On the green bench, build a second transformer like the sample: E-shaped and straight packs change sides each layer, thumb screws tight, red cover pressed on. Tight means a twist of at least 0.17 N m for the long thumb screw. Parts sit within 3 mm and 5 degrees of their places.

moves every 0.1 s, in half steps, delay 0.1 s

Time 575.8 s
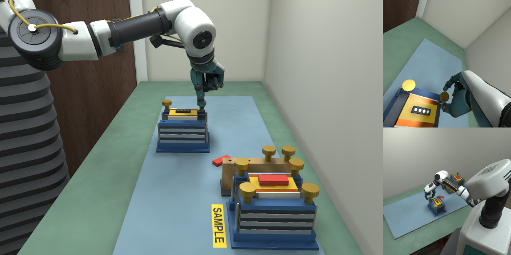C524 R508570449500600500529500596015t512526625i518568625m507544573r490541563l478541557e425524410

Ri498503500l501499501
hold
Rr500499501
Rl500499501
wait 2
R498478501t500498500i500501500
R501462497497502499500
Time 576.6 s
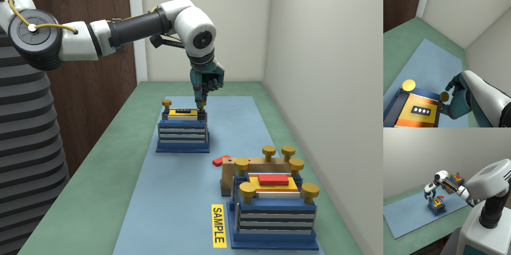C524 R508570449500600500529500596020t515523625i515572625m507544574r490540566l478539560e425524410

R513454478497510499500
R527460456500520500500
R541476436500528500500
R545494430500530500500
R536516442500526500500
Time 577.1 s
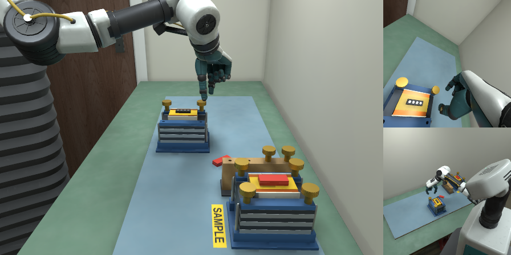C524 R513562441500600500540500592022t515521625i515573625m507544574r490540566l478539560e427519405

R522528462500520500500
R510522481
R502508495
hold
hold
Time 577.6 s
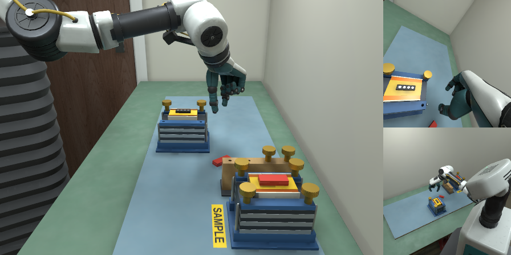C524 R519567432500600500552500585022t515521625i515573625m507544574r490540566l478539560e429517406

hold
B500498500
B499492500
B497483500
R499498496 B495474500
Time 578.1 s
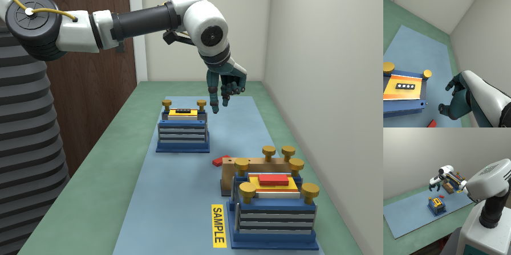C524 R519567431500600499552501585022t515521625i515573625m507544574r490540566l478539560e429517404

B494467500
B494463500
B493461499
B493463499
B494467500
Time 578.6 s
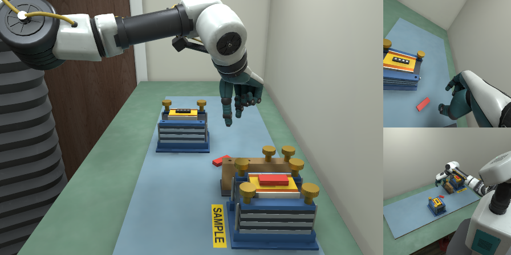C524 R526567411500600500552500585022t515521625i515573625m507544574r490540566l478539560e435517387

B496472500
B497479500
B498488500
hold
hold
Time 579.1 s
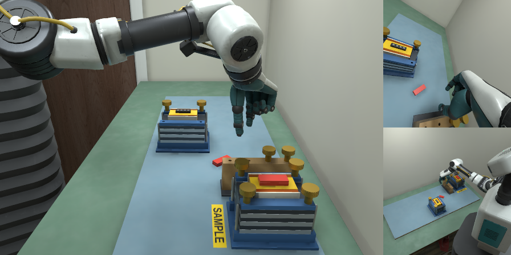C524 R530567400500600500552500585022t515521625i515573625m507544574r490540566l478539560e439518375

hold
hold
hold
hold
hold
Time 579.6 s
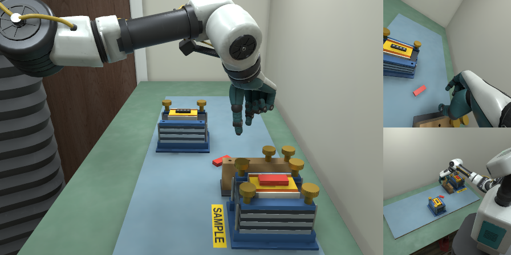C524 R529567401500600500552500585022t515521625i515573625m507544574r490540566l478539560e439518375

hold
hold
R513494476500512500500
R531494450500526500500
R542494434500532500500
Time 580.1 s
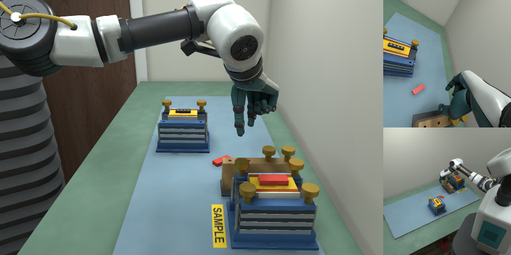C524 R532567397500600500559501581022t515521625i515573625m507544574r490540566l478539560e441516374

R541496436499530498500
R531500450499524498500
R520504467499518498500
hold
R501498496
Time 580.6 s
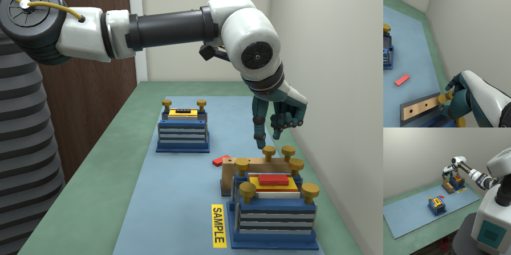C524 R540568386500600500572500569022t515521625i515573625m507544574r490540566l478539560e444513376

hold
R496496501
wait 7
R494504500
R494512500
R496520499
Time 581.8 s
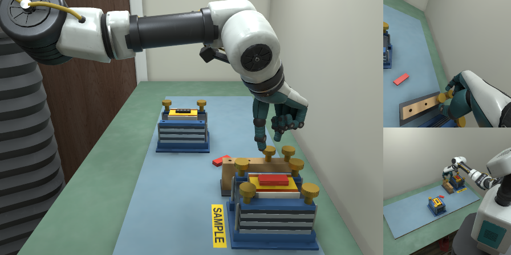C524 R539569385500600500572500569022t515521625i515573625m507544574r490540566l478539560e444513376

R496520501
R496514501500500500500
hold
hold
Rt500507500i500494500
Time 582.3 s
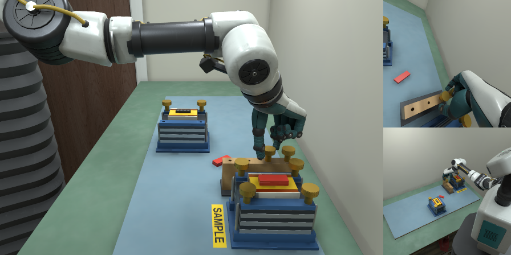C524 R539573385500600500573500569022t515521625i515573625m507544574r490540566l478539560e445513378

Rt500504500i500497500
Rt501508499i501493499m500500499r500500499l501500499
Rt500505500i500494500m499500500r500500501l501500500
Rt500505500i500495500
Ri500499500m500500501r500500501
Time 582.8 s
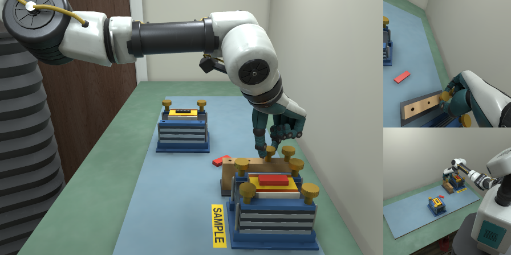C524 R539573385500600500573500569011t515528624i515566625m506544573r490540566l479539559e445513378

Rt500502499i500497499
R496496501t501508497i501491497m500500498r500500497l500500498
Rt501513496i502486496m500500497
Ri502486496m500500497r500500497l501500497
Rm500500497r500500497l501500497
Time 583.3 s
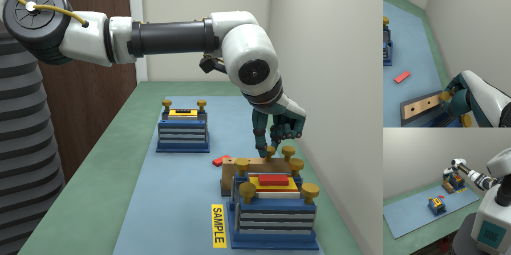C524 R539573385500600500573500569009t515530624i516564625m506544572r490540564l479539558e445513378

Rt501513496m500500497r500500497
Rm500500497r500500497l500500498
Rm500500497r500500497l500500498
hold
Rm500500497r500501497l500501498
R496490501
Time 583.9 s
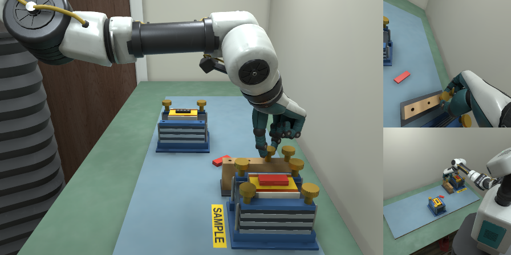C524 R539573385500600500573500569009t515530624i515564625m506544567r490540559l479539554e445513378

R496472501m500500497l500501498
R496448499r499501498
R496420501
R492404503m500501499l500501499
R475406518r500502499
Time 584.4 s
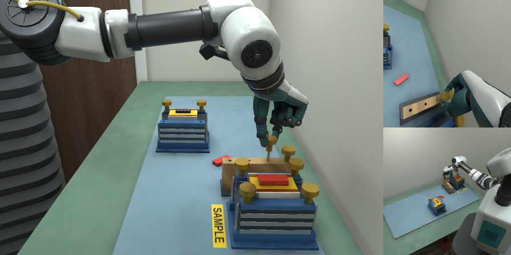C524 R540565385500600500573500569009t515530624i515564625m507544564r490541557l479540552e444512374

R455422533
R430454553
R416480567
R408496574
R408498574503500501500
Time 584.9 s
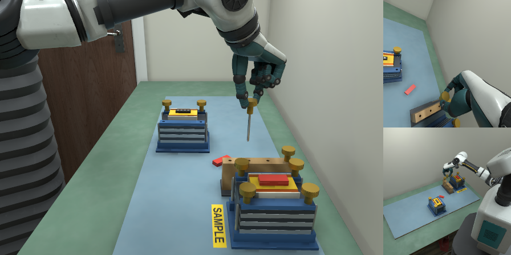C524 R528550394500600499573500569009t515530624i515564625m507545563r490543556l478541551e434510359

R410498573
R410498573
R410496573
R411496573
R411498573
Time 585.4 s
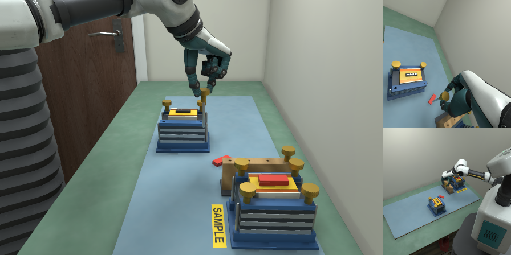C524 R506550412500600500573500569009t515530624i515564625m507545563r490543556l478541551e423509350

R415498569
R423498562
R438500552
R457508539
R473514525
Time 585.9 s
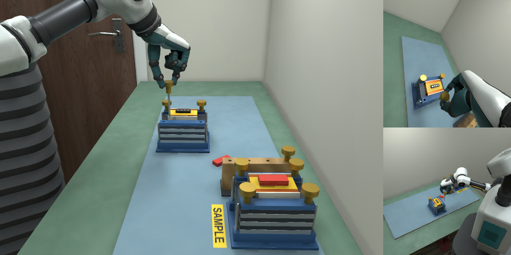C524 R486550428500600501573499569009t515530624i515564625m507545563r490543556l478541551e412525359

R486512514
hold
hold
hold
hold
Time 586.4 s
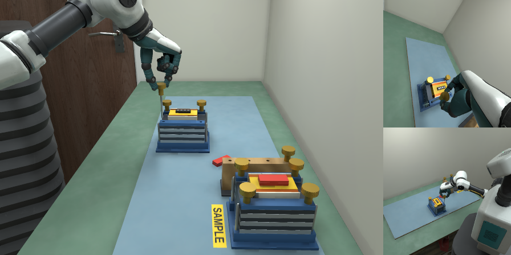C524 R483553431500600500573500569009t515530624i515564625m507545563r490543556l478541551e408532365

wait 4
R501500504
hold
R501500504
hold
hold
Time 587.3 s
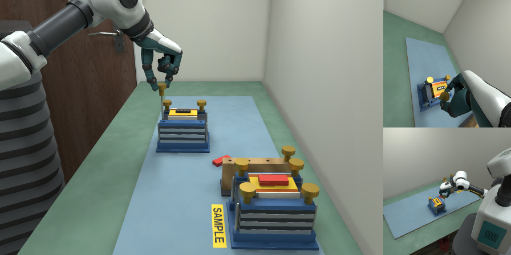C524 R483553431500600500573500569009t515530624i515564625m507545563r490543556l478541551e408532366

hold
R501498502
R501502502
R501506502
R499506503
R499506503
R499506503
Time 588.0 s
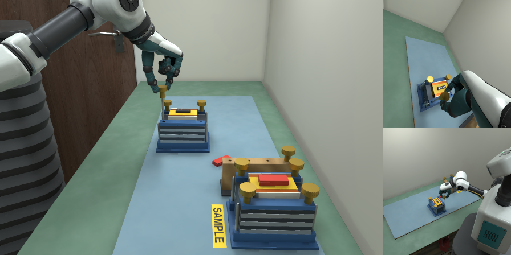C524 R483555431500600500573500569009t515530624i515564625m507545563r490543556l478541551e407533367

R501508502
R501506502
R501506502
R499506503
R499508503
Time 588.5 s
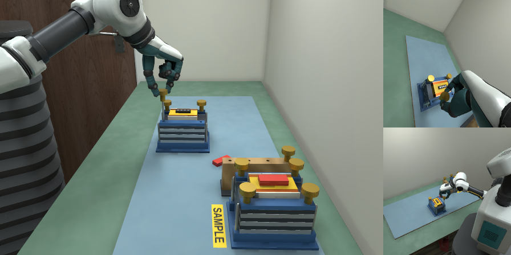C524 R483557430500600500573500569009t515530624i515564625m507545563r490543556l478541551e406533367

R499508503
R499508503
R501508502
R501508502
R501506502
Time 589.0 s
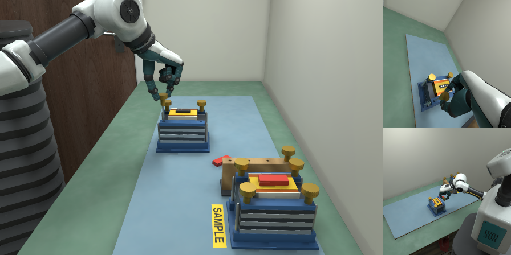C524 R483560430500600500573500569009t515530624i515564625m507545563r490543556l478541551e405534368

R499504503
hold
hold
hold
R499510503
R499522503
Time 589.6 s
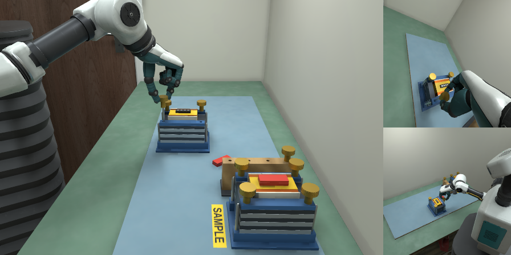C524 R483561430500600500573500569009t515530624i515564625m507545563r490543556l478541551e404535369

R499530503
R499528503497500499500
R499518503
hold
hold
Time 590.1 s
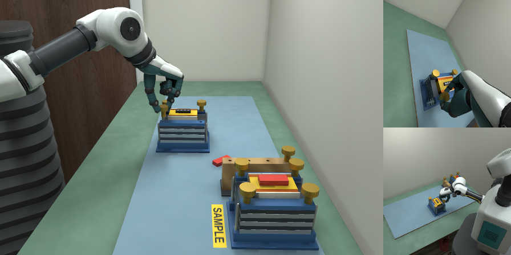C524 R483567430500600499573500569009t515530624i515564625m507545563r490543556l478541551e401538373

hold
R499500503
R499504503
R499508503
R501508502
R501510502
R501510502502500499500
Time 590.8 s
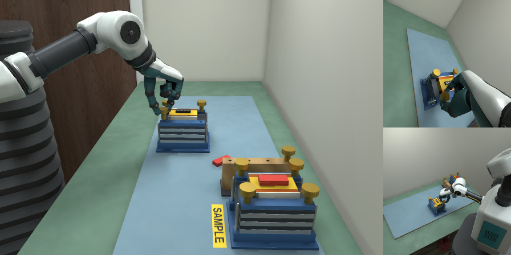C524 R483569430500600499573500569009t515530624i515564625m507545563r490543556l478541551e400538373

R499508503
hold
R501498502
hold
hold
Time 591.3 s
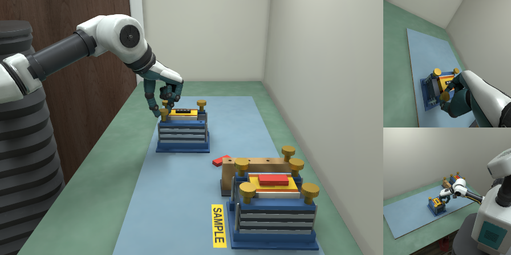C524 R483570430501600501573499569009t515530624i515564625m507545563r490543556l478541551e400538373

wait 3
Rt501509498i502491498m500500501r500500501l500500501
Rt500497500i500503500m500500502r500499502
Rt499495500i501505500m500500503l500499502
Rt493497500i505503500m500500503r500499502l501499502
Rt488501500i511499500r500500502l501499502
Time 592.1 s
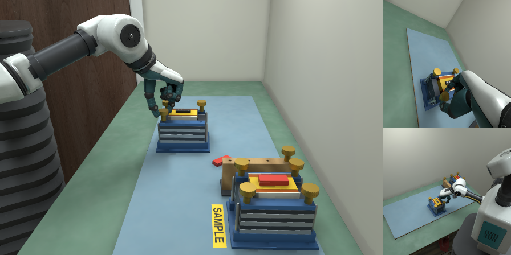C524 R483570430500600500573500569014t515526624i516567625m507545565r490542558l478541552e400538373

Rt486506500i514494500m500500502r500500502
Rt490508500i510493500l500500502
R499496503t498510500i503491499m500500502r500500501
Rt507513499i495488497r500500501
Rt511514497i492485495
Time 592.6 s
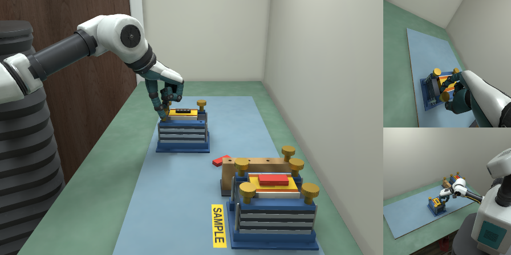C524 R483570430500600500573499569002t501534624i530559625m507545568r490542560l478540555e400538373

Rt513509498i493489496r500500501
Rm500500501
Rt513509498i494489496
Rt512511497i494489495
Rt513513496i494489495l501500501
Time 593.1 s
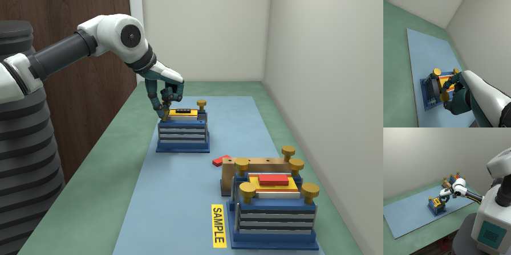C524 R484570430500600501573499569004t505532624i526559625m506545569r490542561l478540555e400538373

Ri494488494
Rt512515495
Rt511516494i497486495
Ri499485495
Rt503500499i497501500
